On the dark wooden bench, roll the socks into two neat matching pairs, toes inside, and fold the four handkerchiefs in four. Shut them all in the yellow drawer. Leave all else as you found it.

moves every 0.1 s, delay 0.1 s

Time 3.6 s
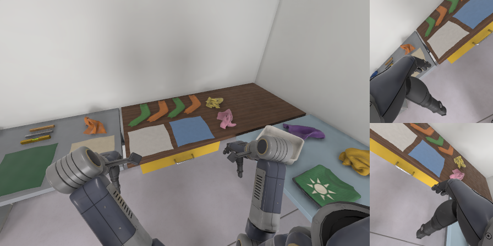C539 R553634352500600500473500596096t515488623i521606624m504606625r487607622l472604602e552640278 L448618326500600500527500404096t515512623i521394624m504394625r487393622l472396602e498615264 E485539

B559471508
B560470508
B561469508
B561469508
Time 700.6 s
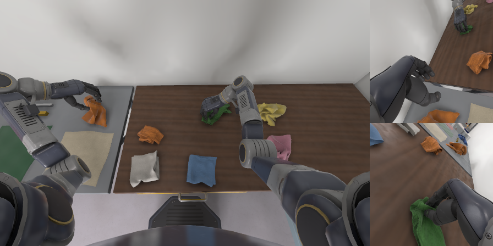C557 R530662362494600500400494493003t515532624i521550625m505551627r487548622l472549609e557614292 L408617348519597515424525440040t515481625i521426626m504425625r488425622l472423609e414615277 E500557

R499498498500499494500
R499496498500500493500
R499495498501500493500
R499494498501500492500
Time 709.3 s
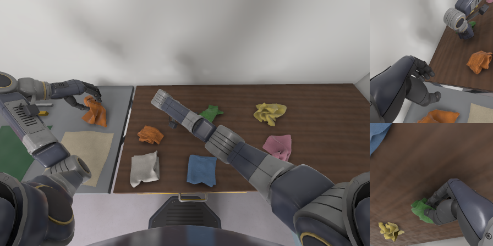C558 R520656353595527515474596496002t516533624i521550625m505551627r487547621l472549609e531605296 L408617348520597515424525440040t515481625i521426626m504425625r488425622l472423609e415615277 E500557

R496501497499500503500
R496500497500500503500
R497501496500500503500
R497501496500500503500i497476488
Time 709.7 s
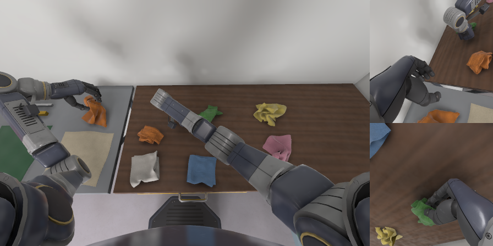C558 R518656352594531515469595495002t516533624i521550625m505551627r487547621l472549609e531605296 L408617348520597515424525440040t515481625i521426626m504425625r488425622l472423609e415615277 E500557

R496501497499500503500
R496501497499500504500
R496500497500500504500t505542479
R497500497500500503500
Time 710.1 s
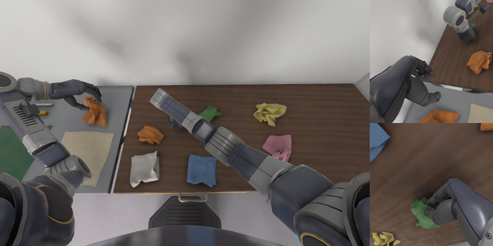C558 R516657351592536515464593494001t516533624i521549625m505551627r487547621l472549609e532606295 L408617348520597515424525440040t515481625i521426626m504425625r488425622l472423609e415615277 E500557

R497500498499500503500
R496501498499500504500t505542478
R496501498500500504500
R497500498500500503500
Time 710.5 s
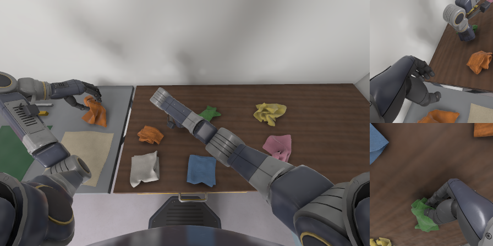C558 R514658351590541515459591494001t516533625i521549625m505551627r487547621l472549609e532607295 L408617348519597515424525440040t515481625i521426626m504425625r488425622l472423609e415615277 E500557

R498500498500500502500
R498500498500500502500
R498500498499500502500
hold
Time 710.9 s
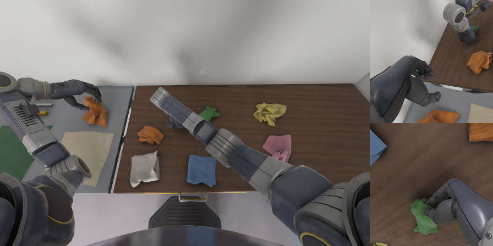C558 R512658350589544514456590493001t516534625i521549625m505551627r487547621l472549609e532607295 L408617348519597515424525440040t515481625i521426626m504425625r488425622l472423609e415615277 E500557

R500499499500500501500
hold
hold
hold
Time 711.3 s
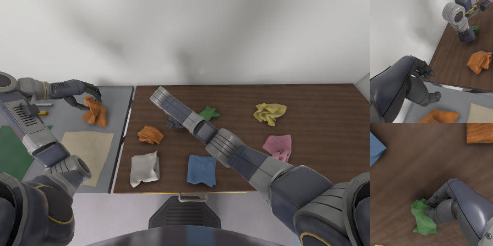C558 R512658350588545514455589493001t516534625i521549625m505551627r487547621l472549609e532607295 L408617348519597515424525440040t515481625i521426626m504425625r488425622l472423609e415615277 E500557

hold
R501500499
hold
R501500500
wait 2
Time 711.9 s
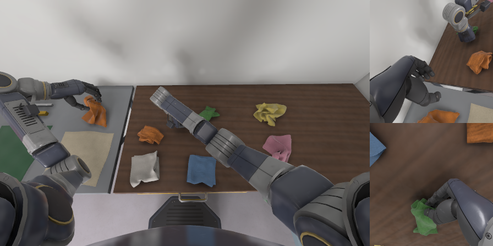C558 R512659350588545514455589493001t516534625i521549625m505551627r487547621l472549609e532606295 L408617348519597515424525440040t515481625i521426626m504425625r488425622l472423609e415615277 E500557

hold
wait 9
R500499498t505540480i497478489m501486492
R500499498500500501500t502526489i498490495m500495495r500506501l499506500
R500498499t500505498i500509501m501508498r500513501l499516501
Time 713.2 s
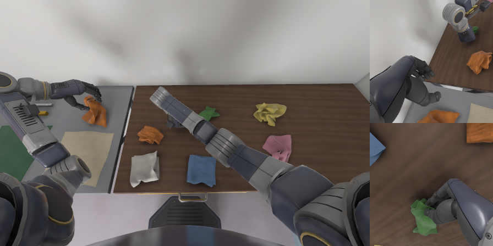C558 R512659350588546514455589493001t515534624i521550626m502551627r487549622l472551609e532607295 L408617348520597515424525440040t515481625i521426626m504425625r488425622l472423609e415615277 E500557

R501497499500501501500t500495500i500515501m502513499r500514501l500516501
R501497499500501502500t500492500i501516500m501513499r501509499l501509500
R501497499500500502500t500491500i500511498r500507499l501505499
R500497499500500502500t500496501i500503499m500503500
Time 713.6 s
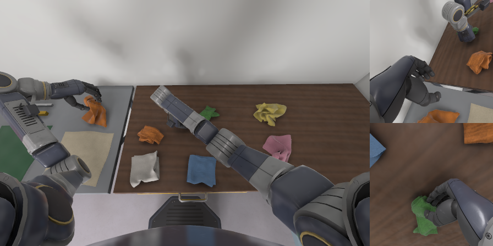C558 R512658350587548514453588493023t515528624i521567626m504566625r488563621l472566610e532607295 L408617348520597515424525440040t515481625i521426626m504425625r488425622l472423609e415615277 E500557

Rt500500501i500498500r500503500
R501499499500500501500m500499500
R501498499500500501500t500501500
hold
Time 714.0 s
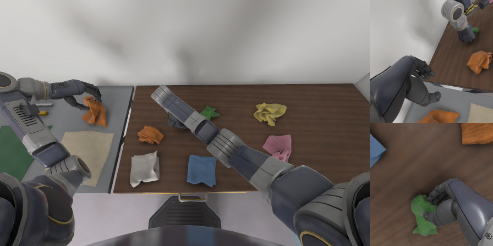C558 R511657350586549513451587493022t515528625i521565626m504566625r488566621l472568609e533607295 L408617348520597515424525440040t515481625i521426626m504425625r488425622l472423609e415615277 E500557

hold
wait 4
R498499498500500501500
R496499498499500502500
R495499498499500502500
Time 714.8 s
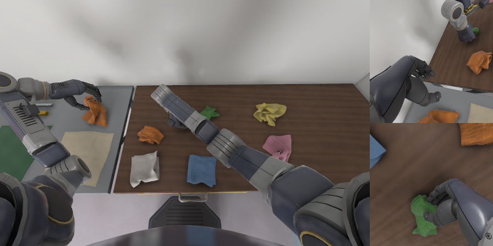C558 R510657350585551513450586492022t515528625i521565626m504566625r488566621l472568609e532607295 L408617348519597515424525440040t515481625i521426626m504425625r488425622l472423609e415615277 E500557

R496499498500500502500
R496499498500500502500
R495498498500500503500
R495497498500500503500
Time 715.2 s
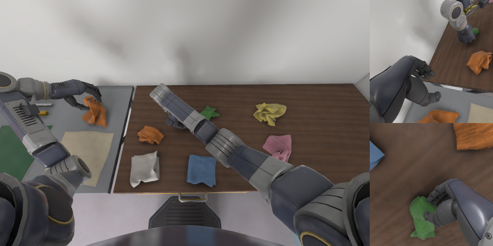C558 R508657350584553513447585492022t515528625i521565626m504566625r488566621l472568609e532607295 L408617348520597515424525440040t515481625i521426626m504425625r488425622l472423609e415615277 E500557

R495498498499500503500
R495498498499500503500
R496496499500500504500
R497494499499500506500
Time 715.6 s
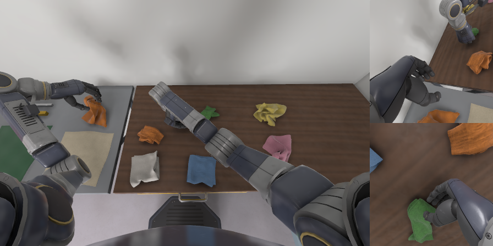C558 R505656349581558512443582491022t515528625i521565626m504566625r488566621l472568609e531606295 L408617348520597515424525440040t515481625i521426626m504425625r488425622l472423609e415615277 E500557

R499492498498500509500
R499487498498500512500
R500483499498500513500
R502483499497499514500
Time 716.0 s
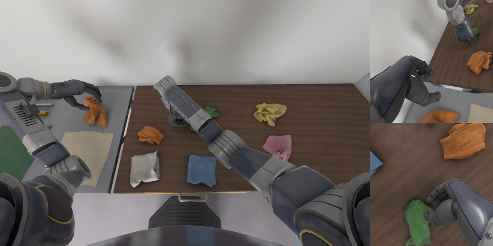C558 R503651349570571511430571489022t515528625i521565626m504566625r488566621l472568609e535609294 L409617348520597515424525440040t515481625i521426626m504425625r488425622l472423609e415615277 E500557

R503484499497498515500
R504486499496497514500
R506488500496496514500
R508489501496495514500
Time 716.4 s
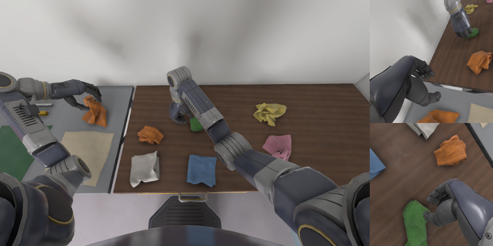C558 R504646349552585509417553482022t515528625i521565626m504566625r488566621l472568609e540611293 L408617348520597515424525440040t515481625i521426626m504425625r488425622l472423609e415615277 E500557

R509490502496495514500
R511491502495495513500
R512491502495495513500
R513492503496496513500
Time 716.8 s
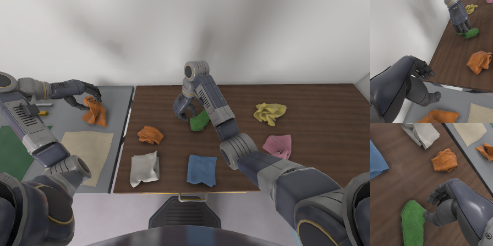C558 R507642350533594507410533472022t515528625i521565626m504566625r488566621l472568609e544611294 L408617348520597515424525440040t515481625i521426626m504425625r488425622l472423609e415615277 E500557

R514493503497496512500
R514495503497496510500
R514496503497496510500
R513496503497496509500
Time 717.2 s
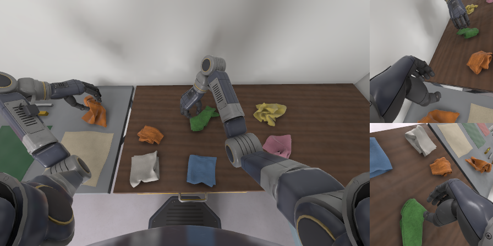C558 R512640352516599504408516465022t515528625i521565626m504566625r488566621l472568609e547611295 L408617348520597515424525440040t515481625i521426626m504425625r488425622l472423609e414615277 E500557

R513497503497497508500
R512497502497498507500
R511498502498498507500
R510499502499498506500
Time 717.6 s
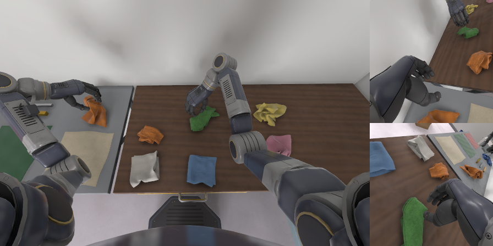C558 R517639353504600500408504461022t515528625i521565626m504566625r488566621l472568609e550609296 L408617348520597515424525440040t515481625i521426626m504425625r488425622l472423609e414615277 E500557

R510499501499498506500
R510499501498498505500
R509499501498498504500
R506499501499499503500
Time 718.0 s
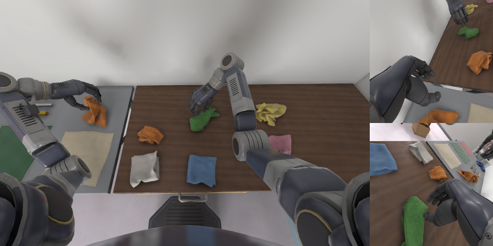C558 R520639354496600498409496458022t515528625i521565626m504566625r488566621l472568609e552608298 L408617348519597515424525440040t515481625i521426626m504425625r488425622l472423609e414615277 E500557

hold
hold
hold
R500502498t500492500i500508500m500507500r500508500l500508500
R500504497t500491500i500509500m500509500r500509500l500509500
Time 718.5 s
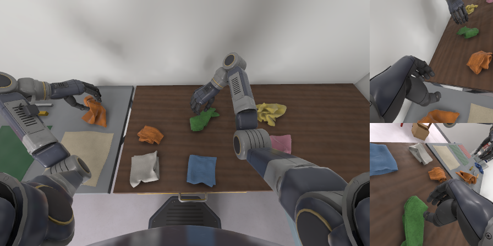C558 R521639354495600497409494458023t515528625i521565626m504566625r488566621l472568609e553608298 L408617348519597515424525440040t515481625i521426626m504425625r488425622l472423609e414615277 E500557

R500506496500500501500m500507500
R499506496
R499506496499500501500
R499507496499499502500
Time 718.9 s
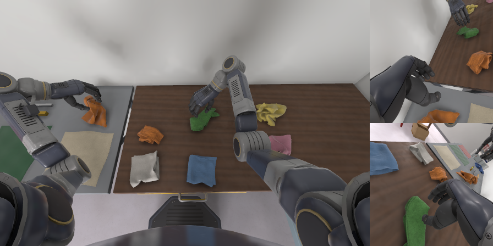C558 R520642353494600497409494458040t515520625i521574626m504574625r488575621l472577609e552609296 L408617348519597515424525440040t515481625i521426626m504425625r488425622l472423609e414615277 E500557

R499509496
R499510496500500502500
R499511495499500502500
R500511496499500502500
